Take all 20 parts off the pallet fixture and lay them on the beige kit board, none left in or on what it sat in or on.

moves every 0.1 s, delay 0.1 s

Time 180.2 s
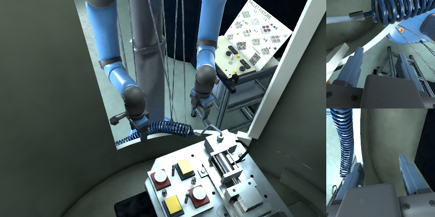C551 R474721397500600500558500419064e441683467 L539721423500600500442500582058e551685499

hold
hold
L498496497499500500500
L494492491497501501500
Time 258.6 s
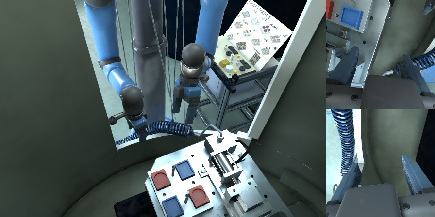C551 R473721397500600500557500418074e441683467 L515683387487590459450529581074e543683467

L481497454506503497500
L482500454508503497500
L483501455510503496500
L483501456512503495500
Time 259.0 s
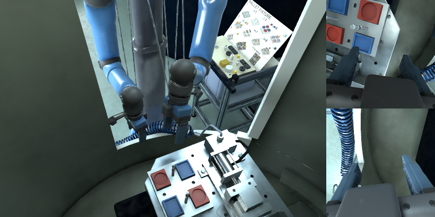C551 R472721397500600500557500418074e441683467 L506681366489594468455524586074e535673445

L485502461514502495500
L487503467515502494500
L490509473513502495500
L492518480511502496500
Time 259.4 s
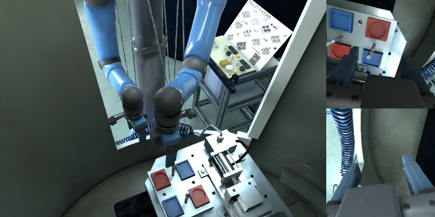C551 R472721397500600500557500418074e441683467 L499682349496599489460508591074e527655424

L496527488507501498500
L499533495
L500537499
L501537501
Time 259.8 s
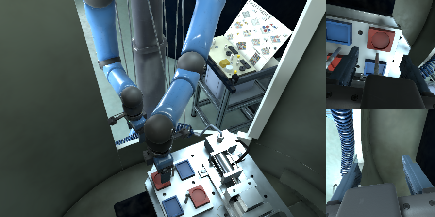C551 R472721397500600500557500418074e441683467 L497693342500600501461499592074e524645416

L500532500
L500526500
L500519500
L500512500
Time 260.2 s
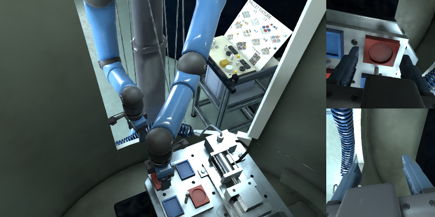C551 R472721397500600500557500418074e441683467 L497707342500600500461499592074e524646417

L500505500
hold
hold
L501500501500500500475
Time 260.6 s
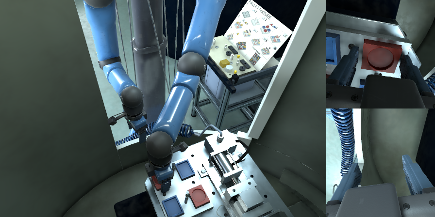C551 R472721397500600500557500418074e441683467 L497710342500600500461500592074e524646417

hold
L500500500
hold
hold
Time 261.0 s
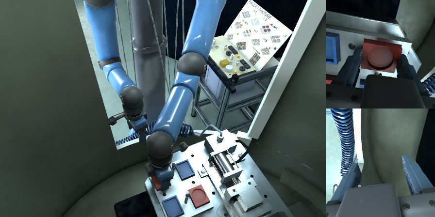C551 R472721397500600500557500418074e441683467 L497710342500600500461500592061e524646417

hold
L500499500
L500495500
L500489500
L500484501
L499481502
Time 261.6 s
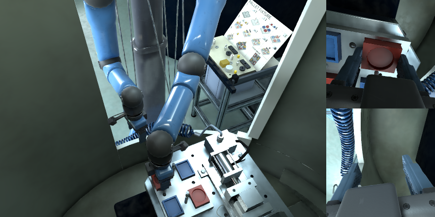C551 R472721397500600500557500418074e441683467 L497708342500600500461500592061e524646417

L496484509500499500500
L492489519500498500500
L490495532500497500500
L491500543499495500500
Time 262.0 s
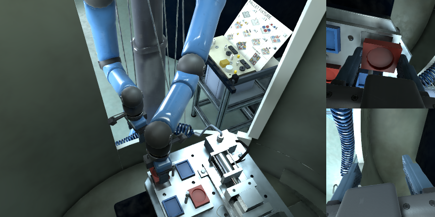C551 R472721396500600500557500418074e441683467 L495702346499600500460500592061e524651421

L503505547499494500500
L518508547500494500500
L528510544498495501500
L531510541496495502500
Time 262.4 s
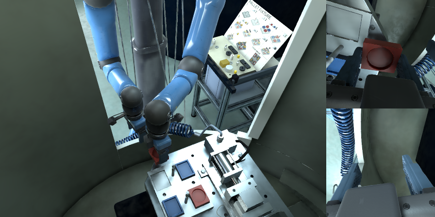C551 R472721397500600500557500418074e441683467 L497703366499600498452502588061e528667437

R502496497499500500500 L532511541496494501500
R503491493498501499500 L532511541497495501500
R506483486495502497500 L532511541498495501500
R510476478491502496500 L532510541498494500500
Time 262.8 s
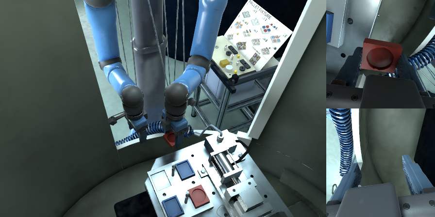C551 R473720395501600499557499418074e441683466 L511708384497600491446506584061e539680458

R514471469489502495500 L532510542499494500500
R518469462489503495500 L533511542501495500500
R520473457492504496500 L533511542502495499500
R521480454495504497500 L532511541503495499500
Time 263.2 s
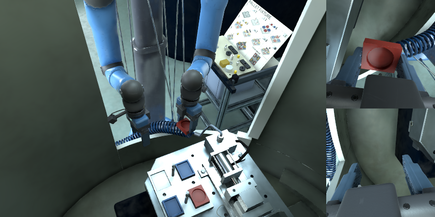C551 R479707382507598484553482417074e445685457 L525712403497599490439506579061e547685480

R521488453498503498500 L528509537504495499500
R521495453500503499500 L524508532504496499500
R520498453502504500500 L517506523502497499500
R520499453504503501500 L510503514
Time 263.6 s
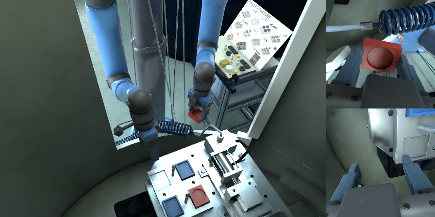C551 R489701361509597479548478415074e455684437 L538716420499600494433503574061e551684497

R520500453506503502500 L505501506
R520501454508503503500
R520501454510503504500
R520500454510504505500
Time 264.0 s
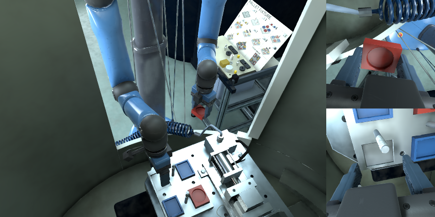C551 R497701340505599489544488411074e465676414 L540717424499600494432504573061e552684502

R519501457507504503500
R518504462503503501500
R511512476
R504519491
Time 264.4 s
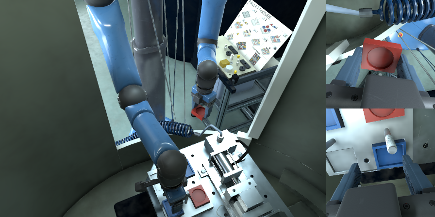C551 R506703321500600500539500408074e474660392 L541718423499600495432504573061e552684502

R500519499
R499513501 L499499501
R500507501500500500500
hold
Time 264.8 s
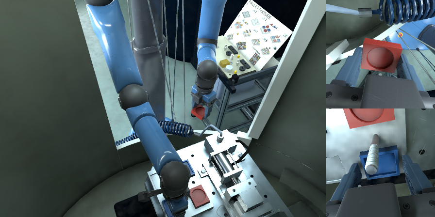C551 R507710318500600500539500408074e475659391 L540717424499600495432504573061e552684502

hold
hold
R500499500500500500475
hold
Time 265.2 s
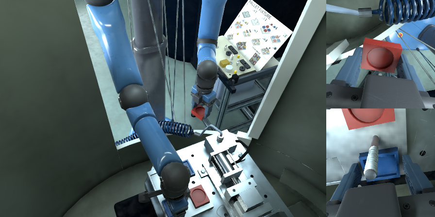C551 R507710318500600500539500408074e475659391 L540718423499600495432504573061e552684502

hold
R499500501
hold
hold
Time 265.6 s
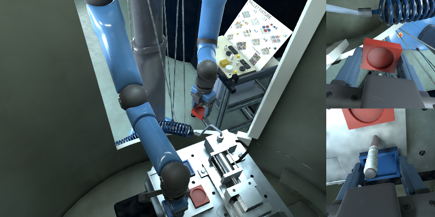C551 R507710318500600500539500408061e475658391 L540718423499600495432504573061e552684502

hold
R500496500
R500490500
R500483501
R499481502
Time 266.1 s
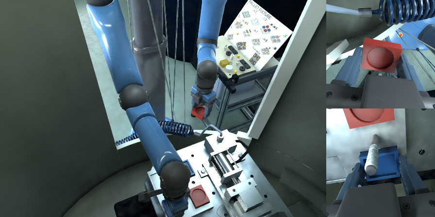C551 R507708318500600500539500408061e475658391 L540718423499600495432504573061e552684502

R496485509500499500500
R492490519500498500500
R488497530498496499500
R484502539496495498500
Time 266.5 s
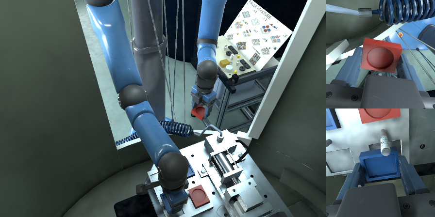C551 R505702322500600500540500408061e473661394 L540718423499600495432503573061e552684502

R481504545494494498500
R480504547492494497500
R480504547493494497500
R480505547494494498500
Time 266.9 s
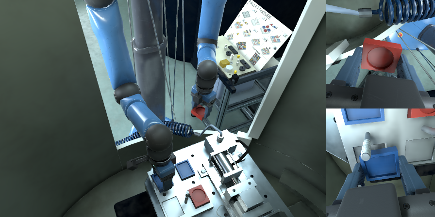C551 R497703341504599490548489413061e465676414 L540718423499600495432503573061e552684502

R480507547496494500500
R480508548498494501500
R481510548501494501500
R481512548502494501500
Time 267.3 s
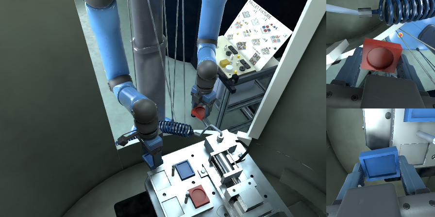C551 R489706362507598484555483419061e454684437 L540718423499600495432503573061e552684502

R481515549504493502500
R482516548506494504500
R485515543506495504500
R487514536506495503500
